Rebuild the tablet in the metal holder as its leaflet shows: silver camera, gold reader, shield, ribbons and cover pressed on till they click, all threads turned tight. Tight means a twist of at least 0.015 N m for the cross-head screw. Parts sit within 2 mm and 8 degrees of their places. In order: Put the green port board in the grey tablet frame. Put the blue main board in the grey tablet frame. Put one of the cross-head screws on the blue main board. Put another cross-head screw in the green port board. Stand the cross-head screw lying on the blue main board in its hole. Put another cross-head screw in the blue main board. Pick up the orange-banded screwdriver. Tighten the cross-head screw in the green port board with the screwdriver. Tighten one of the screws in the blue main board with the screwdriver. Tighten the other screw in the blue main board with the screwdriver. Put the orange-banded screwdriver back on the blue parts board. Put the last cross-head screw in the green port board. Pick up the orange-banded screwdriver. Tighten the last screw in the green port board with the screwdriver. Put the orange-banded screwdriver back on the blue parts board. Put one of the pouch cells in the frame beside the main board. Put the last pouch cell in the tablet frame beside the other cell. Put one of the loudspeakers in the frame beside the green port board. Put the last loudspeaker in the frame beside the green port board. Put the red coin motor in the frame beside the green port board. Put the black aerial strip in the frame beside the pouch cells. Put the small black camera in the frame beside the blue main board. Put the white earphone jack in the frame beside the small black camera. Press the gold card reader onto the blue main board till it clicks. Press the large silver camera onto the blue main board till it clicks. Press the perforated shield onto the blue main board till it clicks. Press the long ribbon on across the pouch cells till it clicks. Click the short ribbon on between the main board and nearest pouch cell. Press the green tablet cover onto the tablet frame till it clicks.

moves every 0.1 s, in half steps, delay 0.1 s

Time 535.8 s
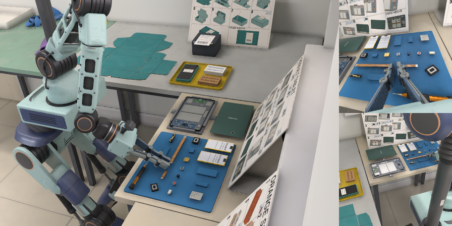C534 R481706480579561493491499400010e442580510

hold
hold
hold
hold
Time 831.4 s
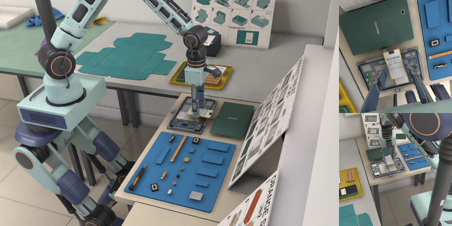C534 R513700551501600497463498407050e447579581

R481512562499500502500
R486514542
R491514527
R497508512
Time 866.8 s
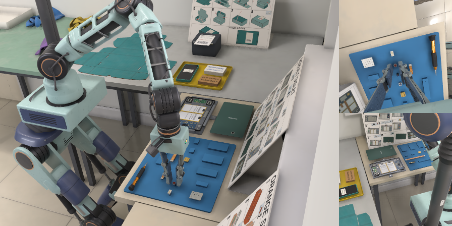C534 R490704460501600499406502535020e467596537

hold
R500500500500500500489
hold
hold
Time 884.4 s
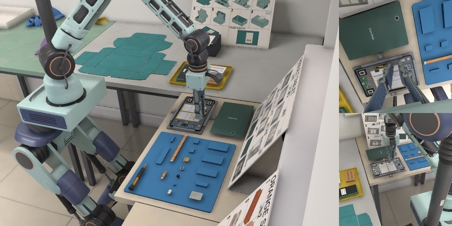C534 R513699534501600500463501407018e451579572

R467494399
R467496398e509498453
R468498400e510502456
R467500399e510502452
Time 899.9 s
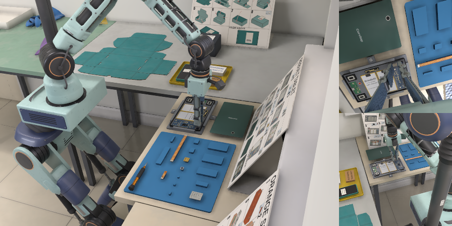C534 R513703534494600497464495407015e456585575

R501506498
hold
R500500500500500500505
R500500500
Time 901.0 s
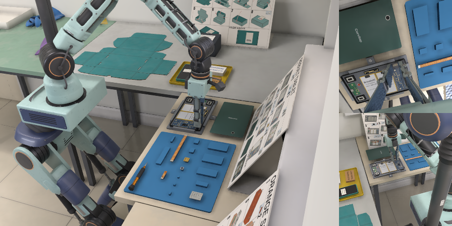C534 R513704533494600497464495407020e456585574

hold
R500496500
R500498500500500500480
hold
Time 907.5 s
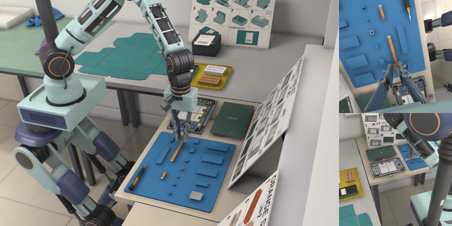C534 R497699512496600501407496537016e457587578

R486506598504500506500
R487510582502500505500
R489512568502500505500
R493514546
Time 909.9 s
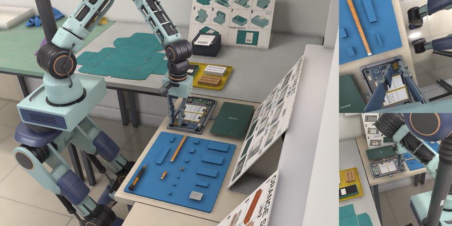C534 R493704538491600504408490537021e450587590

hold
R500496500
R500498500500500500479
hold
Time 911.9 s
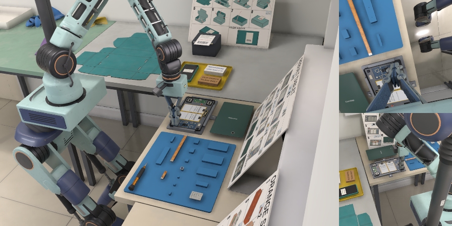C534 R492705537502600500407501537000e446584592

hold
R501504498499500502514
R502492492
R501480470
R504474446
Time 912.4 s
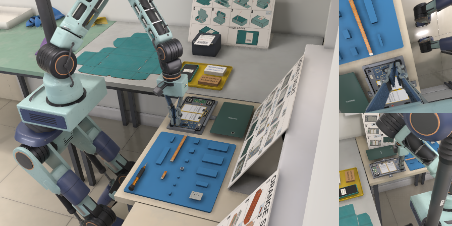C534 R492704536501600500407501537019e446583590

R507476421
R507484408
R508490402e541512442
R508492397e545518440
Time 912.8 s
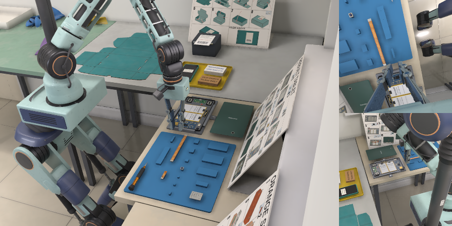C534 R494699518501600500407501537020e453584579

R508496397e542520436
R507500399e539522432
R506502401e536524431
R506504405
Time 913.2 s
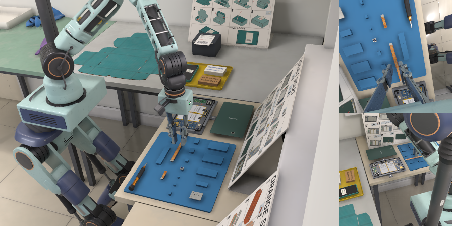C534 R495699496500600500407500537020e462588564

R507508417
R505510434
R502512454
R502512472
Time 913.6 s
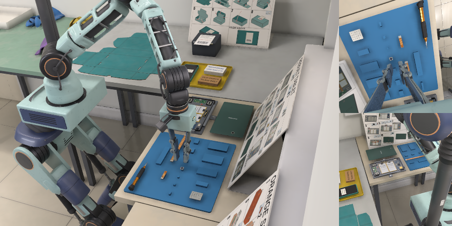C534 R496700479500600500407500537020e467593552

R502510487
hold
hold
hold
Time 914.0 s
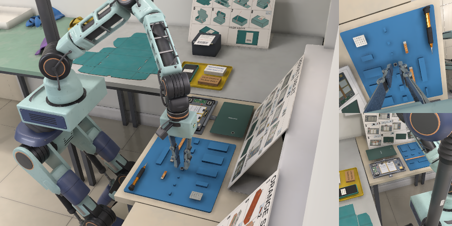C534 R496702476501600500407501537020e467594550

R500504500
R500508500499500497500
R500510500
R500508500
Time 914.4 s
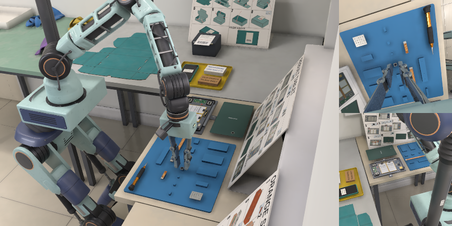C534 R496703476502600499407502537020e467594550

R500508500
R500506500
hold
hold
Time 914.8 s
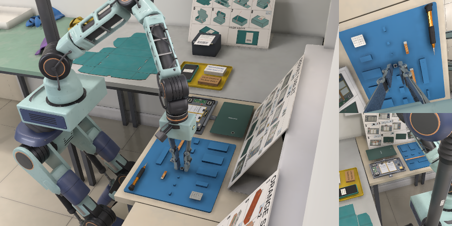C534 R496705476502600499407502537020e468595550

R500500500500500500489
hold
hold
hold
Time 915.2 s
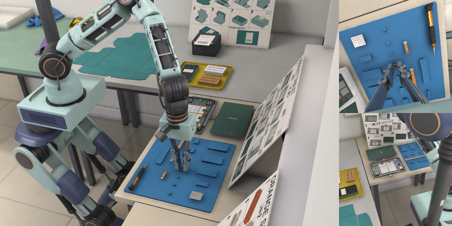C534 R496705476502600499407502537010e468595550

R502498501
R501488503
R500478509
R504478529e492490530
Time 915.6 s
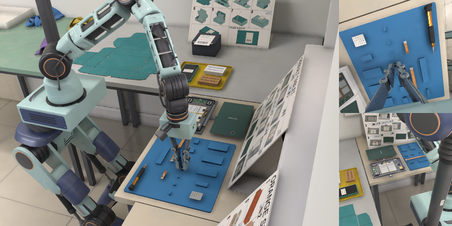C534 R496702477502600499407502537010e467593551

R510484549
R513488569
R515490583499500502500
R515494592
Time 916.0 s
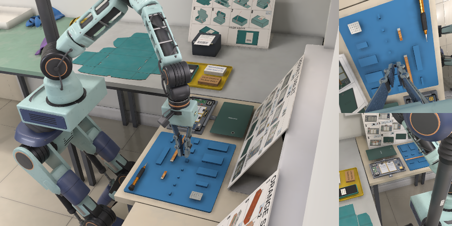C534 R499699491502600499407502537010e463590563

R517498597e478492567
R517500597502500501500e479496566
R517504597e477496560
R517506593e476498553
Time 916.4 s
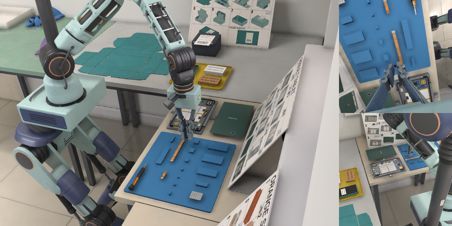C534 R503699513502600499407502537010e458588577

R516508586e479502548
R513510573e483504539
R510512558502498501500e490506531
R506514538e496508518
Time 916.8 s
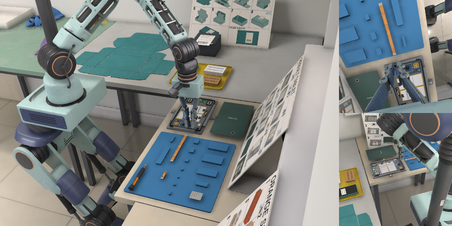C534 R506701529501600500407501537010e454589587

R504514524502500501500e500506509
R502510510
hold
R500500500
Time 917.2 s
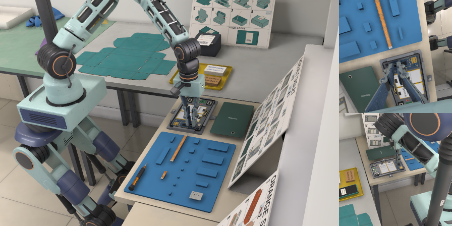C534 R507703532501600500407500537010e454590588

hold
R500500500
R500504500
R501506498
R501506498
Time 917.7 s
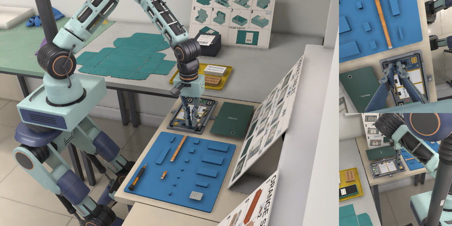C534 R507704532501600500407500537010e454590588

R500504500
hold
R500502500500500500505
hold
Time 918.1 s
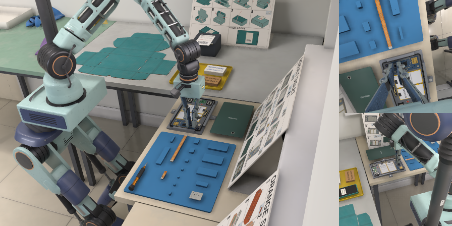C534 R507705532501600500407500537012e455590588

hold
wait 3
R500494500
R500490500
R500490500
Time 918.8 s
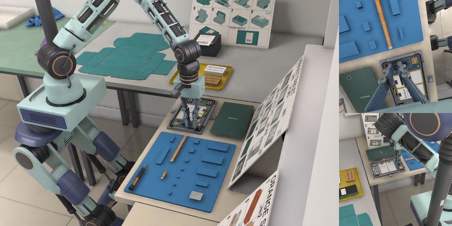C534 R507704532501600500407500537015e454590588

hold
R500498500
R500500500500500500485
hold
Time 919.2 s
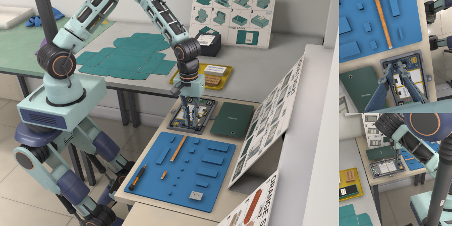C534 R507703532501600500407500537015e454589588

R500500500
hold
hold
R499504497
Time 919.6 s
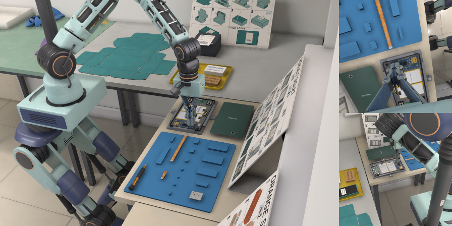C534 R507703532501600500407500537000e454589588

R497506496
R499508497
R500508500
R500508500
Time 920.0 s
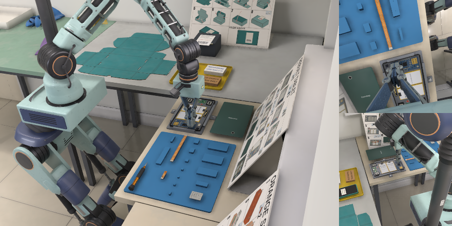C534 R506704532501600500407500537000e455590587

R500508500
R500510500
R500514500
R498516499
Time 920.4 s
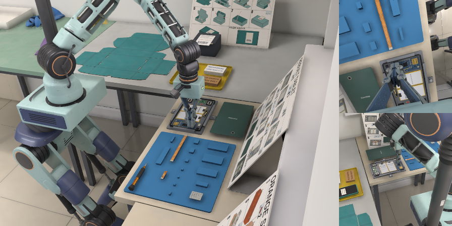C534 R507705532501600500407501537000e455590587

R500518500
hold
R500518500
hold
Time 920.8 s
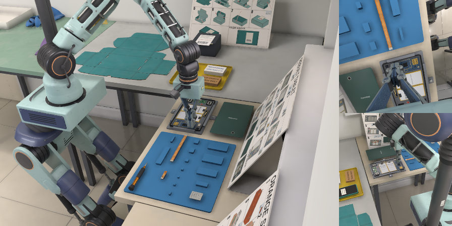C534 R506705532501600501407501537000e455590587

hold
R500504496500498500532
R499492488500492500500
R499482466500480500500
R498478441497468501500
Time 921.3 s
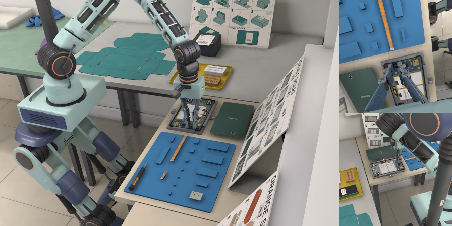C534 R506703529501600501404501530029e455588584

R499478420499458502500e518492449
R500484409500450500500e523496435
R500490400500448500500
R499492397500448500500
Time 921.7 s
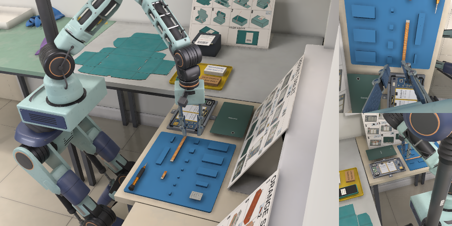C534 R506699509500600500400500494038e459587570

R500494395500446500500
R500496395500444500500
R501498394498444499500e518514422
R500498395498446499500e515518423
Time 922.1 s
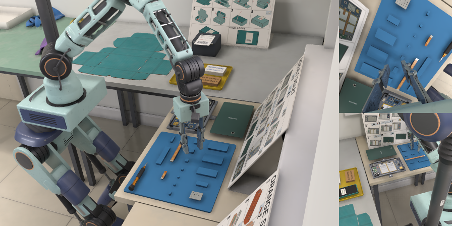C534 R506698485500600500411500454038e464589551

R499500397500448500500e509520418
R500504395499446497500e505524416
R501506398499448497500
R500506404499450497500
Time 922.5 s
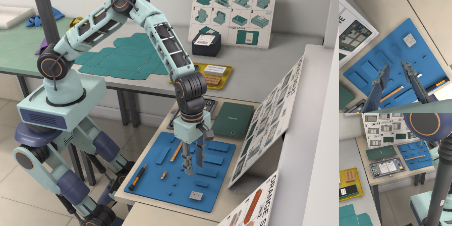C534 R506699462500600500437500423038e465595533

R498506417498456499500
R499508433498466499500
R501512452498476499500
R501512470499486497500
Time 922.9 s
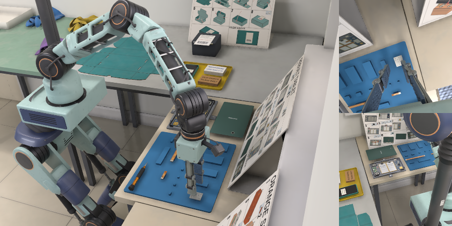C534 R505700447500600500460500408038e464601519

R501508485499492497500
hold
hold
hold
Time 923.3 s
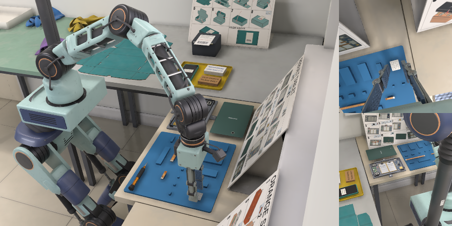C534 R505702445501600499463500407038e464601517

R499504502
R499508502
R500510500
R500510500
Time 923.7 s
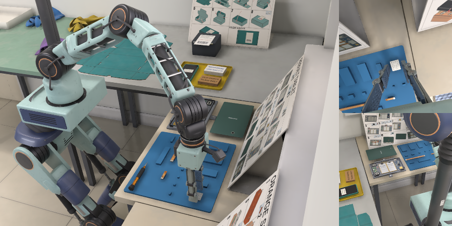C534 R505703445501600499463500407038e464602517

R500508500
R500506500
hold
hold
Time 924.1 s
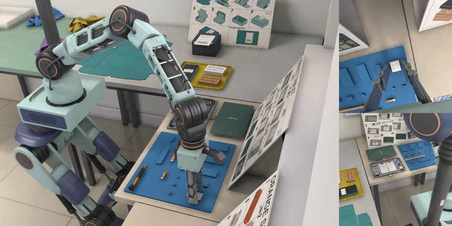C534 R505704445501600499463500407038e465602517

R500500500500500500487
hold
hold
hold
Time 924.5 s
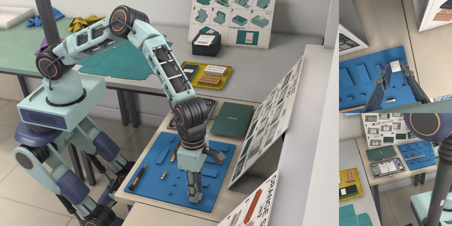C534 R505704445501600499463500407028e465602517

R500498500
R500488504
R498478513
R498478537499500502500e502476537
R497484561e502468556
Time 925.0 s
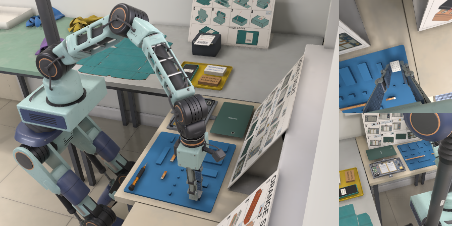C534 R505701447501600499463500407028e464599521

R497490585497500501500
R492492598
R492492607496500503500
R492494607
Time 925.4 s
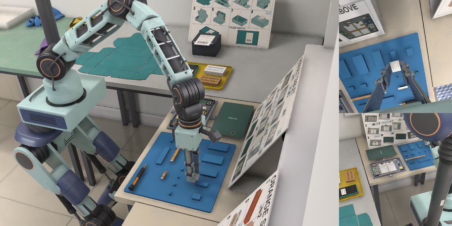C534 R504699467501600497463498407028e462588538

R493496610498500504500e483466581
R493498610e481472580
R493500610499500502500
R491502609498500504500
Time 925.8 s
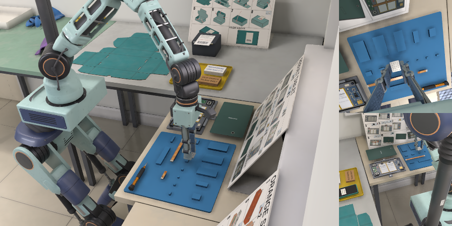C534 R503698491500600495463496407028e457581555

R492502607496500503500
R492504607
R493506606499500502500
R494506599e475496561
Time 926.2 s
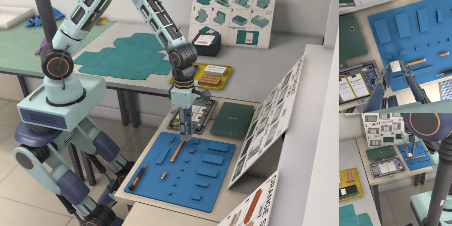C534 R501699515499600493463493407028e449577569

R495508589499500502500e478500554
R495510571
R496512549499500502500
R498514532
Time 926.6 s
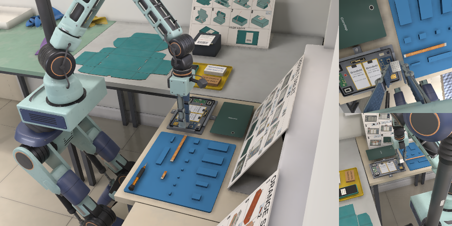C534 R500701533498600492463492408028e445577579

R499508515
hold
hold
hold
